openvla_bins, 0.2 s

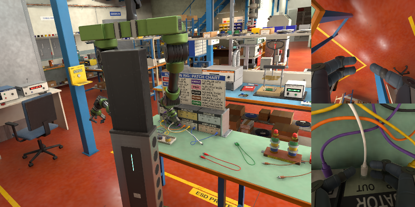R 153 182 1905, 10 84 54, -87 -18 45, 28, tips 0 -23 130, 12 21 130, -12 21 131. L -491 167 1862, 6 82 57, -99 11 -5, 27, tips 0 22 130, 12 -22 131, -12 -21 131. Base. Camera 838, -9 -94 -33

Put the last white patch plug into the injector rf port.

128 128 128 128 128 128 54 128 129 128 128 128 128 128 128 128 128 128 128 128 128 128 54 128 128 128 128 128 128 128 128 128 128 128 128
